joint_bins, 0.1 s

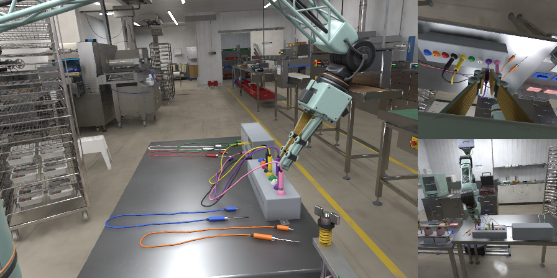R joints 75 68 60 8 82 11, 289 -809 162, 1 52 -86, -100 -1 -1, 12. Torso joints 341. Base. Camera -520 -578 473, 96 -1 -27, -3 -100 -6

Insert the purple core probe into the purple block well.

128 130 128 128 126 128 1 128 128 128 128
